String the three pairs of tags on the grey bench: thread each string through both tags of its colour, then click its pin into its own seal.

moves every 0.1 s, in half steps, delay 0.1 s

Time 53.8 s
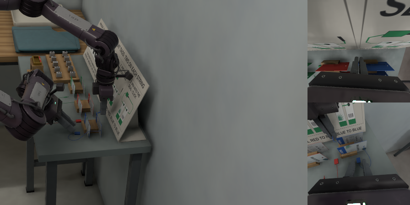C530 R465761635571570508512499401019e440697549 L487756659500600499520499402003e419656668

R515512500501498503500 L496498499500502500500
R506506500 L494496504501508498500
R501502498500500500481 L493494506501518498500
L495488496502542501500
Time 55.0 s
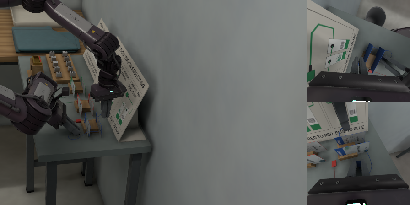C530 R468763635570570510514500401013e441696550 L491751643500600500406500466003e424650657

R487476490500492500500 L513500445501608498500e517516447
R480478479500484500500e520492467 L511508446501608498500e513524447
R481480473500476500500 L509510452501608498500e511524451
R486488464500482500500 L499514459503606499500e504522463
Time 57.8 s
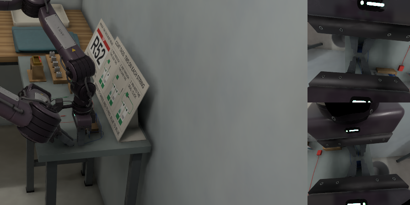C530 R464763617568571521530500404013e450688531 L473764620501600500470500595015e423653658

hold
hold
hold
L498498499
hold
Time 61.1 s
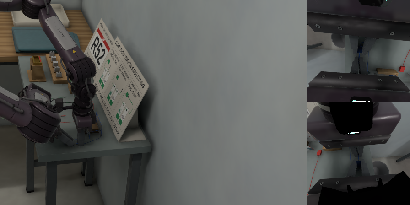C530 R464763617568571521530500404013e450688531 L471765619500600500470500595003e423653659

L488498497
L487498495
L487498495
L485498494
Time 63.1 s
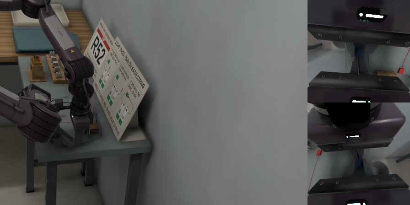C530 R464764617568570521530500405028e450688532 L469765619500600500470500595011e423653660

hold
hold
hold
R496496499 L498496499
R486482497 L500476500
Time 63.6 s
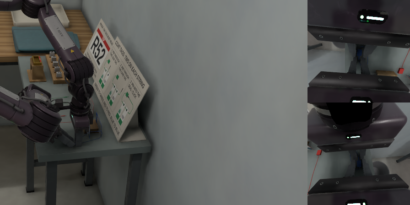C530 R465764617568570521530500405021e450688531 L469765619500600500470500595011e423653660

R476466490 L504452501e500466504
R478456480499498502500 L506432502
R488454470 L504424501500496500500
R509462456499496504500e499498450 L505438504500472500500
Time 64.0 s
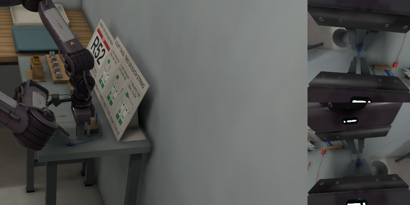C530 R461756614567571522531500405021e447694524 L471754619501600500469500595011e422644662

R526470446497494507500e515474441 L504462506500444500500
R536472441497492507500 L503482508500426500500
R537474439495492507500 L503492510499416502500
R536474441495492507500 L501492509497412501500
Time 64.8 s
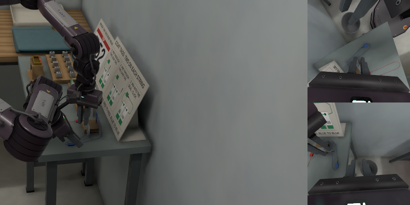C530 R475744589557578525541499409021e448675494 L473745623500600500401500512011e419649668

R532476446498492506500 L502494512500410500500e501494498
R526480457498494506500 L502498512500410500500e501502498
R518484471 L502502512498410499500e499510504
R508492486 L502504516498410499500e498504499
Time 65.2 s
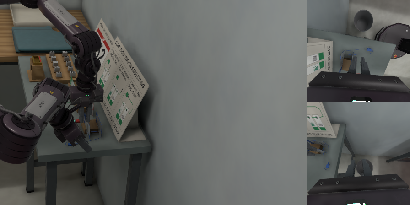C530 R482739578552581527546500411021e444669483 L473744625501600500416500446011e419649669

L504504517500412500500e502510501
L503504514500412500500e503506499
L501506513500410500500e501508498
L504502512498414499500e501510503
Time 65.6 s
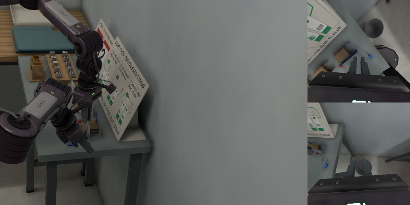C530 R483739577552581526546500411021e444669483 L475746628501600500470500405011e419650669

L501504513498418499500
L500502511500434500500
L499502508500456500500
L499500504500478500500
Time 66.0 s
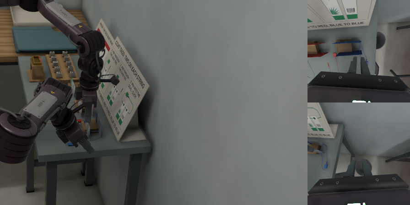C530 R483739577552581526546500411021e444669483 L476747630501600500521500402011e418653670

hold
L498498499
hold
hold
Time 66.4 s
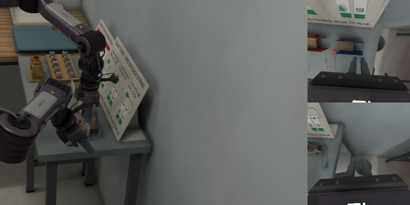C530 R483739577552581526546500411021e444669483 L476747631500600500530500405011e418653670

hold
hold
R497498503 L497498503
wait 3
B500504500
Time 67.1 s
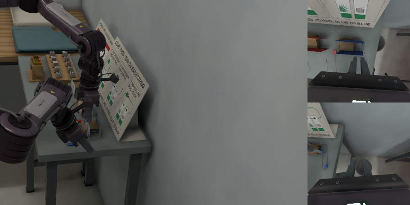C530 R483739577552581526546500411021e444669483 L476747631500600500530500405011e418653670

B500516500
L497500503498500499500 B500531500
B500544500
L496500511 B500552501
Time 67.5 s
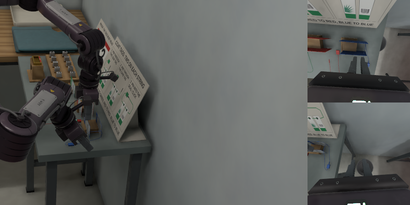C530 R480739585552581527546500411021e441669495 L473747639500600500530500405011e414653683

B499554500
R499498497499500502500 B499548500
R499500491 B500537500
B500523500
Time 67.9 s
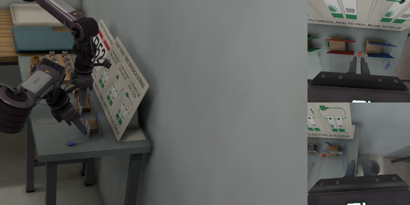C530 R473738609551582526546499411021e435669515 L466747662501600499530499405011e408653703

hold
hold
hold
hold
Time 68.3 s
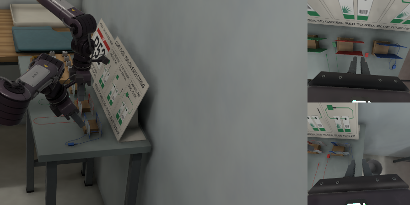C530 R472739611551582526546500411021e434669517 L465747664501600500530500405011e407653704

hold
hold
hold
hold
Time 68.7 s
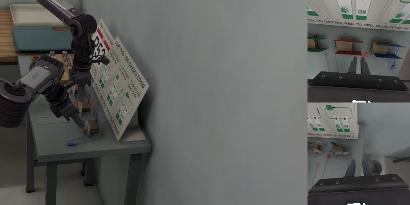C530 R472739611551582526546500411021e434669517 L465747665501600500530499405011e407653704

hold
hold
L505502483500500500496
L512510464
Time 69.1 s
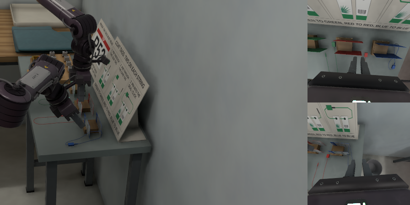C530 R472739611551582526546500411021e434669517 L466747664501600500530500405011e408654703

L516526459
L520540467
L519554486500500500500
L514562501
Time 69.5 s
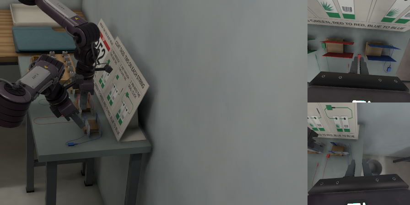C530 R472739611551582526546500411021e434669517 L470754656500600500530500405005e412659693

L507554505
L497538501
L484518498
L471504493
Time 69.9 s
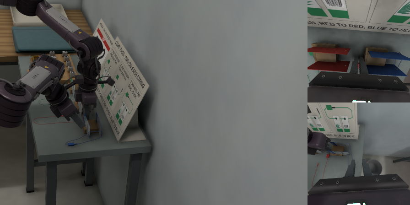C530 R472739611551582526546500411021e434669517 L471765657500600500530500405005e412665690

L469498492e496494516
L473496493500500500508
L484486498
L491480501
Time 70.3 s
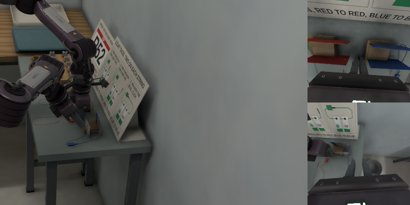C530 R472739611551582526546500411021e434669517 L466764655500600500530500405005e411663694

L483480504
L467482508
L448488516
L435494522
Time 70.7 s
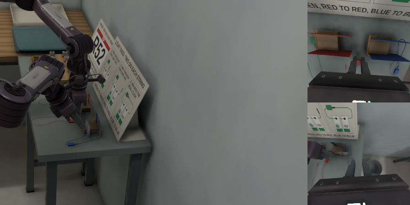C530 R472739611551582526546500411021e434669517 L461761656500600500530500405013e408661701

L434498521
L441502517
L462508513
L482514508
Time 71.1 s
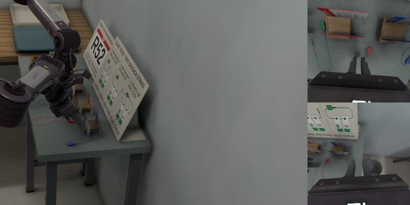C530 R472739611551582526546500411021e434669517 L448761660500600500530500405013e402662711

L493510501
L496504500
hold
hold
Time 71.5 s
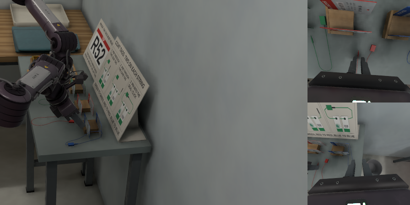C530 R472739611551582526546500411021e434669517 L447763661500600500530500405013e402663711

hold
L497508503
L496516505500502500500
L497512503
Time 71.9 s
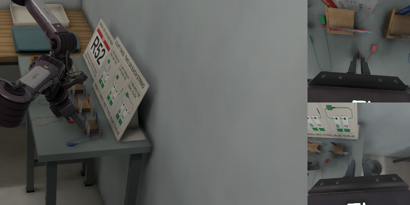C530 R472739611551582526546500411021e434669517 L446765661500600500529500404013e402664711

L497506501
hold
hold
L497500501500500500497
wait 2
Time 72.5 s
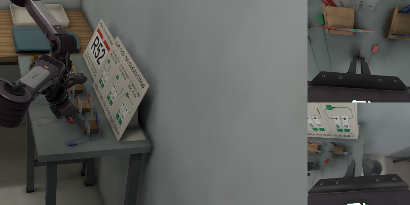C530 R472739611551582526546500411021e434669517 L446765661500600500529500404013e402664711

hold
L498500499500500500497
Le504496495
L498498499500500500497
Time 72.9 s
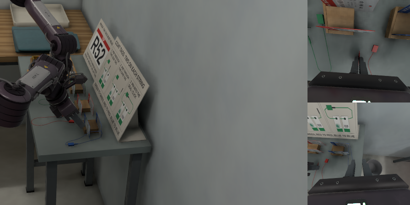C530 R472739611551582526546500411021e434669517 L446765661500600500529500404004e402664711

L502488501
L506476500
L521474502500500500507
L535478503
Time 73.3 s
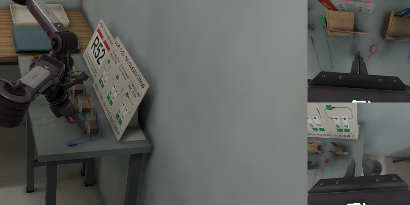C530 R472739611551582526546500411021e434669517 L449762661500600500529500404003e403662710

L542482502
L540484503501498498500
L531488504
L522492504
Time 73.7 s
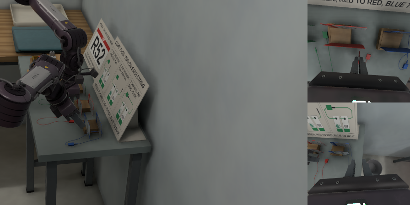C530 R472739611551582526546500411021e434669517 L458759662500600500530500405003e406660706

L509496504
L501498503
hold
hold
L499500502
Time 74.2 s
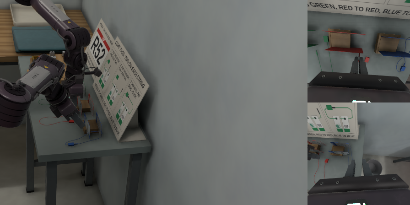C530 R472739611551582526546500411021e434669517 L459758662500600501530500405003e406660705

hold
L501500503
L505500504
L511498504
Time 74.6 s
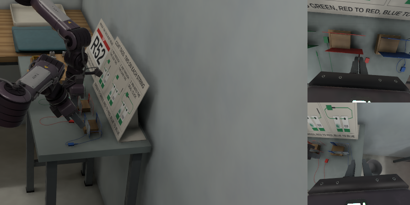C530 R472739611551582526546500411021e434669517 L460759663500600501530501405003e406660704

L513498505
L515498506e508494486
L515498506498500499515
L509496504498500499508
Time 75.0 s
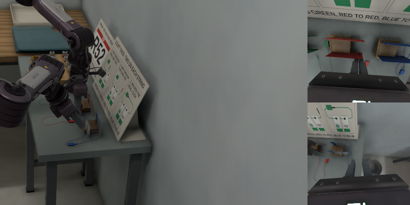C530 R472739611551582526546500411021e434669517 L464758664500600500530500405003e408660702

hold
hold
L497500501500500500497
hold
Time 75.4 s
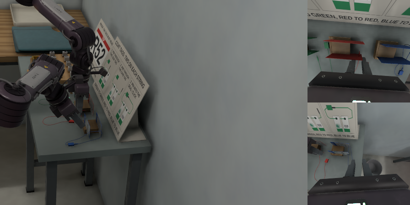C530 R472739611551582526546500411021e434669517 L464758664500600500530500405011e408660702

L497496501
L496486500
L496474500501500498497
L496466500
